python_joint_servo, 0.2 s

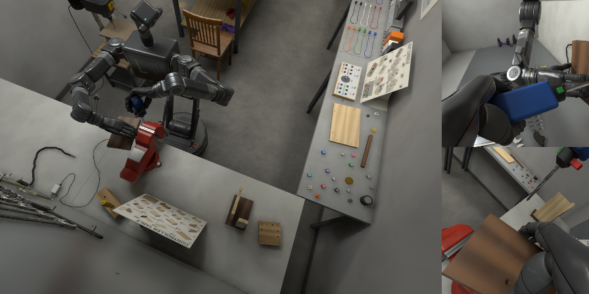R joints 96 6 -67 55 112 -88 -45, 496 68 344, -4 3 -100, -18 98 3, 96, tips 15 -19 120, 21 112 120, 5 112 123, -12 111 119, -28 105 102. L joints 106 61 -59 100 119 -58 -72, 468 192 556, 84 -29 -47, 24 96 -16, 7, tips 16 -33 123, 22 -63 124, 4 -46 121, -13 -53 121, -27 -56 109. Torso joints 375. Base. Camera 855 728 1380, -38 -14 -91, -32 95 -1
right.servo_j([1.678, 0.099, -1.171, 0.965, 1.952, -1.529, -0.790])
right.gripper.move(0.096)
right.move_thumb(0.015, -0.019, 0.120)
right.move_index(0.021, 0.112, 0.120)
right.move_middle(0.005, 0.112, 0.123)
right.move_ring(-0.012, 0.111, 0.119)
right.move_little(-0.028, 0.105, 0.102)
left.servo_j([1.849, 1.066, -1.028, 1.747, 2.076, -1.016, -1.256])
left.gripper.move(0.007)
left.move_thumb(0.016, -0.033, 0.123)
left.move_index(0.022, -0.063, 0.124)
left.move_middle(0.004, -0.046, 0.121)
left.move_ring(-0.013, -0.053, 0.121)
left.move_little(-0.027, -0.056, 0.109)
torso.move(0.375)
base.move(0.000, 0.000, 0.000)

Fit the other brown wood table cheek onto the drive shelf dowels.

right.servo_j([1.679, 0.099, -1.171, 0.964, 1.952, -1.529, -0.790])
right.move_thumb(0.012, -0.011, 0.122)
right.move_index(0.021, 0.102, 0.124)
right.move_middle(0.004, 0.105, 0.124)
right.move_ring(-0.012, 0.105, 0.121)
left.servo_j([1.852, 1.064, -1.028, 1.745, 2.077, -1.019, -1.254])
left.gripper.move(0.000)
left.move_thumb(0.015, -0.060, 0.112)
left.move_index(0.021, -0.047, 0.119)
left.move_middle(0.004, -0.045, 0.121)
left.move_ring(-0.012, -0.050, 0.120)
base.move(0.003, 0.048, -0.012)
